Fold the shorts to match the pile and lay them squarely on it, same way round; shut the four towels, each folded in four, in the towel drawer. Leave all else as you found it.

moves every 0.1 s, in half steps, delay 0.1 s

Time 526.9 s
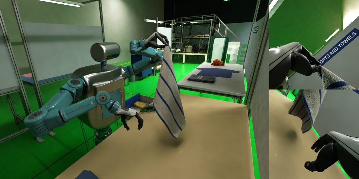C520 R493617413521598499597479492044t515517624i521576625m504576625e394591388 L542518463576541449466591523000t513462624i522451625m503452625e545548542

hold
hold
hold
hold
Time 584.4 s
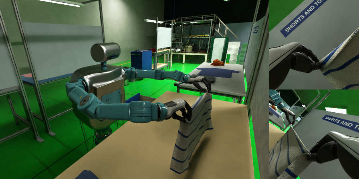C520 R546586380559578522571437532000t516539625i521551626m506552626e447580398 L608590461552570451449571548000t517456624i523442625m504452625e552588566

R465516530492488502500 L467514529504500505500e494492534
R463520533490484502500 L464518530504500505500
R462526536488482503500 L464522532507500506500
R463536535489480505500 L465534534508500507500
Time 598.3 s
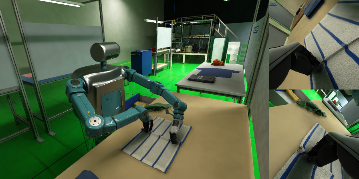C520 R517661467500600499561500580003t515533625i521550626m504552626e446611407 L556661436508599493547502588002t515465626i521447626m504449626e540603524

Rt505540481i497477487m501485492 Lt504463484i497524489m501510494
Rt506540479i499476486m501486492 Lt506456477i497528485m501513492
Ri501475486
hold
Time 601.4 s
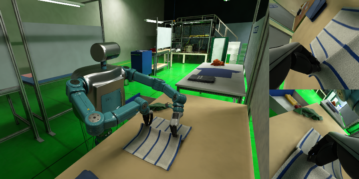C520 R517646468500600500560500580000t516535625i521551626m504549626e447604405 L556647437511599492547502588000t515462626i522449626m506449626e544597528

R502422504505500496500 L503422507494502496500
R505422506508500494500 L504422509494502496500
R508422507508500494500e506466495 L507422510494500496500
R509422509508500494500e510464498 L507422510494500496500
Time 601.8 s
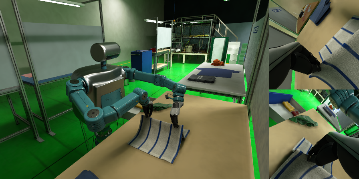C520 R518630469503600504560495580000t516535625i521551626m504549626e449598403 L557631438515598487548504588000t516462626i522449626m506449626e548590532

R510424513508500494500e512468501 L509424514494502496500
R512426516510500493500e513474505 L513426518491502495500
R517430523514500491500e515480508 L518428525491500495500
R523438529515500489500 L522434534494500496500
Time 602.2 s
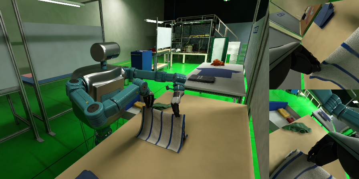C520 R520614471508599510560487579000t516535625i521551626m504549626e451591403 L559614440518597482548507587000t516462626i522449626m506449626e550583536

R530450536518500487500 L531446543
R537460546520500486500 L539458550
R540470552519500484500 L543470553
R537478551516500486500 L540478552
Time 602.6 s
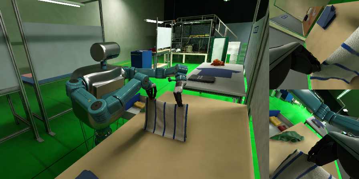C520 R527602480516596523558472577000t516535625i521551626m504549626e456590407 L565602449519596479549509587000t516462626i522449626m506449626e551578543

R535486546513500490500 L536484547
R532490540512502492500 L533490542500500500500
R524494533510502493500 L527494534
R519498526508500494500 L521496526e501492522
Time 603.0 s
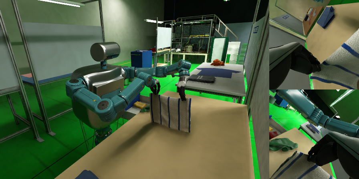C520 R534598490523592532555460573000t516536625i522551626m504549626e461592413 L573599459519596479549509587000t516462626i522449626m506449626e552578550

R511500515 L511498515e501496511
L505500506e500500504
Le500500500
hold
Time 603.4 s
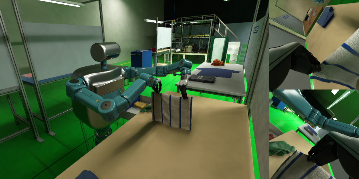C520 R537598494526590535554456572000t516536625i522551626m504549626e463593416 L576598463519596479549509587000t516462626i522449626m506449626e552577552

hold
hold
hold
hold
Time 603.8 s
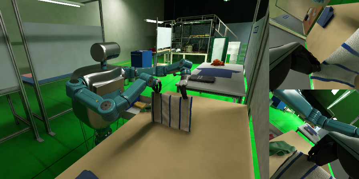C520 R537598494526590535554456572000t516536625i522551626m504549626e463593416 L576598463519596479549509587000t516462626i522449626m506449626e553577552

hold
hold
hold
hold
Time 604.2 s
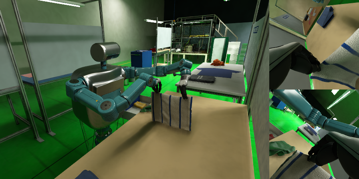C520 R537598494526590535554456572000t516536625i522551626m504549626e463593416 L576598463519596479549509587000t516462626i522449626m506449626e553577552

R495506494498500501500 L494506492498500501500
R490514487 L489512485
R486520480496500502500 L484518481498502501500
R483520477496500502500 L483522477498502501500
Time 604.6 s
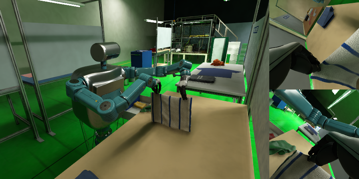C520 R536599492525590535554457572000t516536625i522551626m504549626e462594414 L575599461519596479549510587000t516462626i522449626m506449626e552578552

R480524476496500502500e478504477 L482526475497500504500
R479528474495500503500 L480526472497500504500
R477530471495500503500 L477530469496502502500
R476534467495500504500 L474534468495502503500
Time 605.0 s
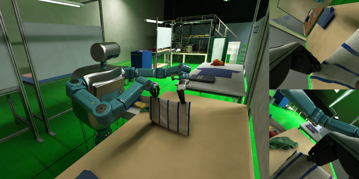C520 R532604487524592532555460573000t516536625i522551626m504549626e457596410 L571604456517596477549512586000t516462626i522449626m506449626e552581549

R474538464495500504500 L473538466
R472542464494500505500 L474540464497500504500
R472544464494500505500 L472542464
R475544465495500504500 L475544465497502504500e494516478
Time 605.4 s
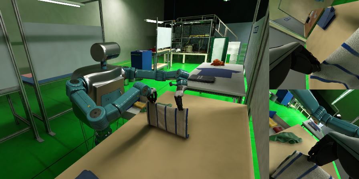C520 R527612480522593528556464575000t516536625i522551626m504549626e451599405 L565612449515596474549515586000t516462626i522449626m506449626e551586546

R475544465495500504500 L473544466
R475544465495500504500t505540479 L475544465499500503500
R473544466494500505500 L473546466499500503500
R473544466494500505500 L475546465497502504500
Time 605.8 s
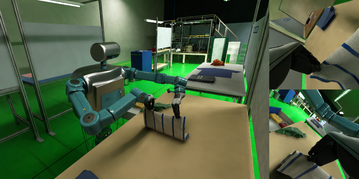C520 R521622472519595525557469576000t516536625i522551626m504549626e443603401 L560622441513596473550517585000t516462626i522449626m507449626e550590541

R475544465495500503500 L475544465
R475544465495500504500 L472542464496500502500
R474542464495500504500 L472542464497500504500
R472540464495500504500 L472542464
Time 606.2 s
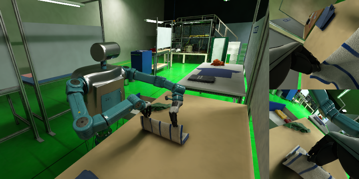C520 R515631465516596521558473577000t516536625i522551626m504549626e436606398 L554631434511595472550519584000t516462626i522449626m507449626e547595535

R471538463495500503500 L471540463498502501500
R470538461 L470538461496500502500
R470538461497500504500 L470538461496500502500
R470538461497500504500 L470538461496500502500
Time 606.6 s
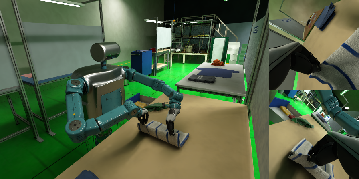C520 R509640457515597518559477578000t516536625i522551626m504549626e427609396 L548640426509595470550522584000t516462625i522449626m507449626e543600528

R470538461497500504500 L470538461
R470536461496500502500e462500489 L470536461497502504500e475512461
R471534463496500502500e463498491 L471534463
R472532464e466498494 L472530464
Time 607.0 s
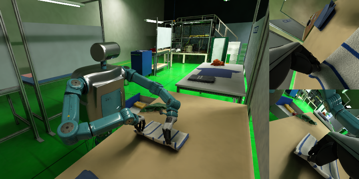C520 R503648448513598516559479578000t516536625i522551626m504549626e419610394 L541648417507595469550524583000t516462625i522449626m507449626e538604520

R474528468499500503500 L473528466498500501500
R477526469497500504500 L477526469496500502500
R480522472 L481522474
R482518475 L483518477498500501500
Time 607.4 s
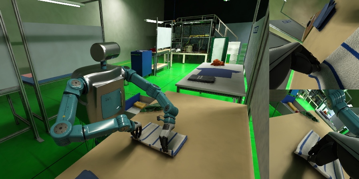C520 R497654441511598515559481578000t516536625i522551626m504549626e412610393 L536654410506594467550526583000t516462625i522449626m507449626e532606513

R484516481498500501500 L483514479
R488514484 L488512484
R493508490 L493508490
hold
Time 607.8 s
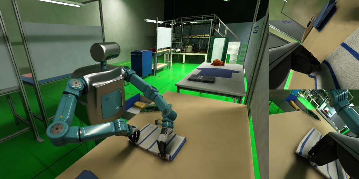C520 R494657437511598514559483579000t516536625i522551626m504549626e408610393 L533657406505594467550526582000t516462625i522449626m507449626e527607508

hold
hold
Rt504536482i497477488m501489493 Lt504463481i497524488m498510494
Rt501516493i499496497m500504498 Lt502484492i499506496m498497497
Rt500492499i500516501m500519500 Lt500510499i500484500m499483500
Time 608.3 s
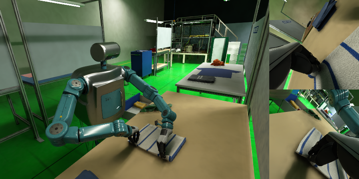C520 R494658436511598513559483579000t516536625i522551626m504549626e408610393 L532658405505594466550527582000t515462625i522449626m505449626e526607507

Rt499482500i499518500m500524501 Lt500520499i500478499m500479500
Rt499478501i500522499m500520500 Lt500523500i499476499m500481501
Rt500487501i500513499 Lt500514500i499487499m500490500
Rt500496500 Lt500504500i500497500
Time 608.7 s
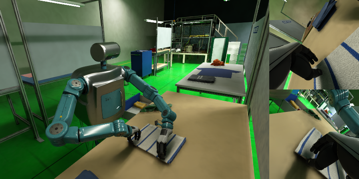C520 R494658436511599513559483579034t515522624i521569626m504572626e408610393 L532658405505594466550527582035t515478624i521428625m504428625e526607507

Ri500501500m500501500
Rt500501500
Lm500501500
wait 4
R500490500 L500492500501500502500e507488501
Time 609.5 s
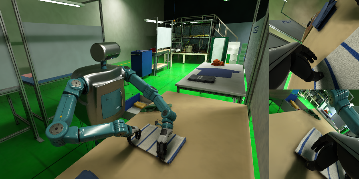C520 R494658436511599513559483579042t515518624i521575625m504576625e408610393 L532658405505594466550527582042t515482624i521425625m504425625e526607507

R500474500498502501500 L500478500503498501500e514478502
R500458500 L500462500507494501500e520470504
R500446500497504504500 L500452500509492500500e520466504
R499448498498510505500 L501454502508490503500e520466506
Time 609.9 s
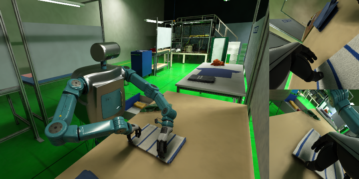C520 R494653436511599512560484578042t515518624i521575625m504576625e408608392 L533653405505595469548525584042t515482624i521425625m504425625e528603508

R501460497497518504500 L501462506508484503500e521470512
R502474495497524504500 L503470516508478503500e528472522
R505480491499530503500 L506474526506474504500e537470536
R512482488499534503500 L511480541505472506500e545470548
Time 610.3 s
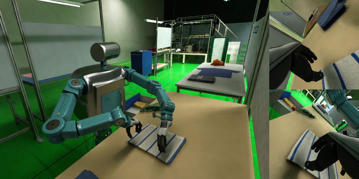C520 R494644435509599509569487571042t515518624i521575625m504576625e407603390 L533645407507597475538520590042t515482624i521425625m504425625e533596510

R516484483499534503500 L514484553503470507500e547470557
R517486481499534503500 L517486565503470507500
R518488478497536504500 L518486571505470506500
R520492477497536504500 L518488576506468508500
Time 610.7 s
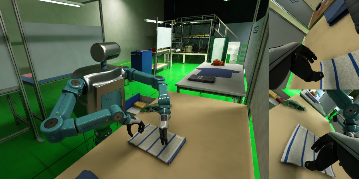C520 R497640431509599506587489549042t515518624i521575625m504576625e407601389 L536641420508598480515518597042t515482624i521425625m504425625e545589526

R520494477499536503500 L518492576506468508500
R520494477499536503500 L518494571505470506500
R519496480499536503500 L516496567505470506500
R519498484497536504500 L515498559505470506500
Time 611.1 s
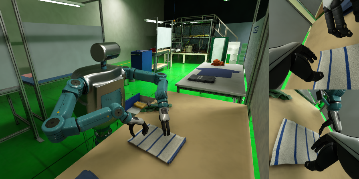C520 R501639427508600503596492528042t515518624i521575625m504576625e409601389 L540639434508599485495516599042t515482624i521425625m504425625e549588536

R516502488499536503500 L512500549505470506500e508496536
R517504490499534503500 L511502541505470506500e505494524
R517508490499534503500 L509504538507470506500
R519512493499536503500 L508510536507470506500
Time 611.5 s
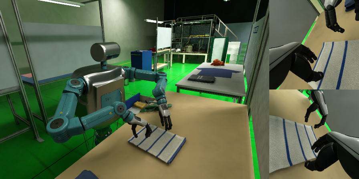C520 R505639424506600501600494502042t515518624i521575625m504576625e413603390 L542639445506599489472512595042t515482624i521425625m504425625e551588544

R521514497502536504500 L507514534504468505500
R522518499502534504500 L507518534504470505500
R522520499500534504500 L508520531504470505500
R522520501499532503500e540512514 L506522526505472506500
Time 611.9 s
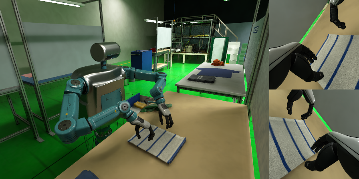C520 R509642423503600500597497476042t515518624i521575625m504576625e420606393 L544642453504600494451507587042t515482624i521425625m504425625e551590547

R521520501499530503500 L504522522504476505500
R518520500501526502500 L504522518504478505500
R514520502501522502500 L502520514504480503500
R514516502501520502500 L501516511504484503500
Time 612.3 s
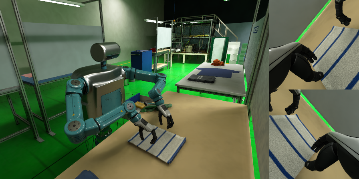C520 R513646423501600500590499456042t515518624i521575625m504576625e428609396 L545647458501600498436503576042t515482624i521425625m504425625e551593548

R512514503499516503500 L501516511504486503500
R508510503498512501500 L502512508503490501500
hold
hold
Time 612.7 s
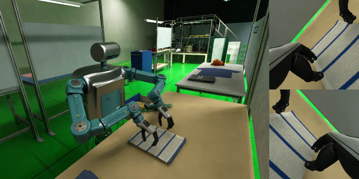C520 R516649423500600500584500445042t515518624i521575625m504576625e432612399 L545650460500600500428500569042t515482624i521425625m504425625e550595548

hold
hold
R501512497 L501510497
R501522497 L500520496e498504496
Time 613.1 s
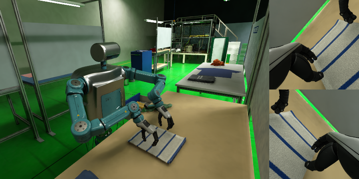C520 R516650423500600500583500445042t515518624i521575625m504576625e432612399 L545650460500600500428500569042t515482624i521425625m504425625e550595547

R500530496503500501500 L500528496e497508495
R502530495 L502528495e496512495
R502528495 L500528496e496514495
R501524497 L500524496
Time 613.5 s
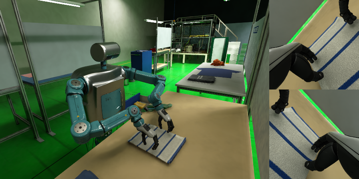C520 R516656422500600501583501445042t515518624i521575625m504576625e431614400 L545656459500600500428500569042t515482624i521425625m504425625e550597546

R500514500 L501514497
R500504500
L500500500
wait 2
R500504500 L500504500
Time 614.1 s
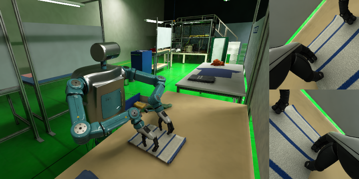C520 R516658422500600501583501445042t515518624i521575625m504576625e431615401 L545658459500600500428500569042t515482624i521425625m504425625e549598546

R500506500 L500506500
R500510500 L500510500498498501500
R500510500 L500512500
R500512500 L501512502
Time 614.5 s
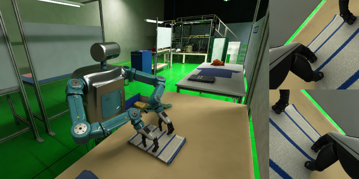C520 R516659422500600501583501445042t515518624i521575625m504576625e430615401 L545659459500600500428500569042t515482624i521425625m504425625e549599546

R500512500 L500510500
R500510500 L500512500
R500500500 L500500500m500499500
Lt500499500
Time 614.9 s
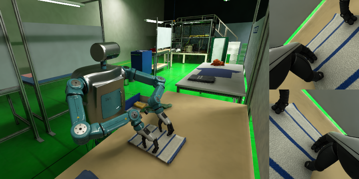C520 R516661422500600500583500445042t515518624i521575625m504575625e430616401 L545661459500600499427501569042t515482624i521425625m504426625e548600546

Lm500499501
Ri500500501m500500501
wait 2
Ri500501500
R500504500 L500504500
L500506500
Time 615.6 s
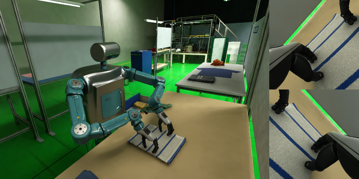C520 R516661422500600501583500445042t515519624i521575626m504575626e430616401 L545660459500600499427500569042t515482624i521425625m504425625e549600546

R500506500 Li499500500m500499500
Rm499500500 L500506500
R500506500 L500508500t501500500
R500506500500500500500m500500499
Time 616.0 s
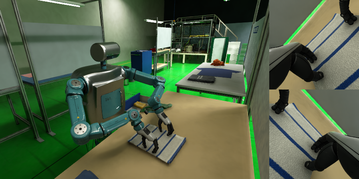C520 R516661422500600500583500445042t515518624i521575626m504575626e430616401 L545661459500600499427501569042t515482624i521425625m504425625e549600546

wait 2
Rt500502500i500497499m500498500 Lt500498500i500502500m500501500
Rt500505500i500494500m500496501 Lt500495500i500504500m500504500
R500506500i500495500 L501508502i500505500
Rt500505500i500495500m500496500 Lt500495500m500504500
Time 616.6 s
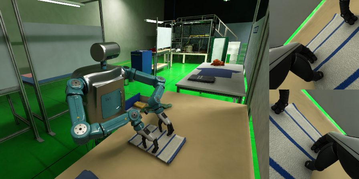C520 R516661422500600500583500445037t515520624i521572625m504573625e430616401 L545661459500600499427501569038t515480624i521427625m504427625e549600546

R499508498t500505500i500494500m500495500 Lt500496500i500505500m500504500
Rm500495500 Lt500496500i500505500m500504500
Rt500505500i500494500m500496500 L500510500t500496500i500505500m500504501
Rt500505500i500494500m500495500 Lt500495500i500505500m500504501
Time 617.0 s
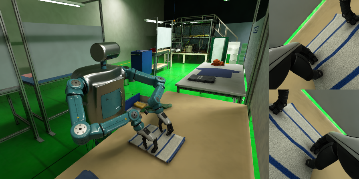C520 R516661422501600500583500445027t515525625i521566626m504567625e430616401 L545661459500600499427501569029t515476624i521432626m504433625e548600546

Rt500505500i500493500 Lt500495500i500506500m500504500
Rt500506499i500493499m500496500 L499508503t500495500i500506500m500505500
Rt500506499i500492499m500496500 Lt500495500i500506500m500505500
Rt500505500i500493500m500496501 Lt500494500i500507500m500505501
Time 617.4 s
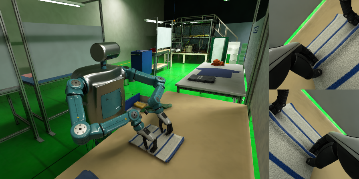C520 R516661422501600500583500445017t515529624i521560626m504562625e430616401 L545661459500600499427501569020t515472625i521437626m504437625e548600546

Rm500496500 Li500507499m500505500
Rt500501500i500492499m500495500 Lt500494500i500508499m500505500
R498508501t500500499i500490498m500494499 Lt500493499i500508499m500506499
Ri500496498 Lt500497499m500505500
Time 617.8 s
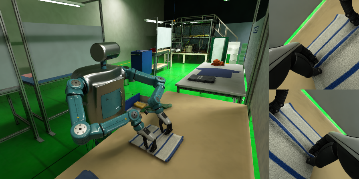C520 R516661422501600500583500445014t515529625i522556627m504558626e430616401 L545661459500600499427501569011t515470625i521444626m504443625e549600546

Rm500494500 Li500501499m500505500
Lm500505500
Rm500494500 Lm500506499
Rt501510498i499492497m500497498 Lt501484496i499509497m500504497
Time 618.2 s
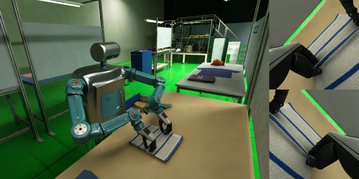C520 R516661422501600500583500445012t515526625i521552626m504554626e430616401 L545661459500600499427501569010t515470625i521445625m504447626e549600546

Rt502525493i498483493m501493495 Lt503470489i498518493m501508495
Rt504538485i497475487m501489493 Lt505459480i498525487m501512492
Rt505541482i497475486m501488493 Li500525487m501512493
Ri496475486
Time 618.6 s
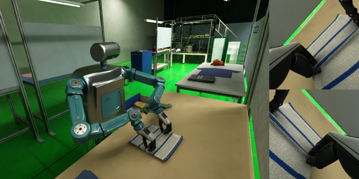C520 R516661422500600500583500445005t515529624i521548625m505550623e430616401 L545661459500600499427501569004t515467624i519448625m503449624e548600546

Rm500492496
Rt504539482i496474485m499492497 L500510500t504461480i498525487m502512494
R501508497
Rm499492497 L500508500i498526487
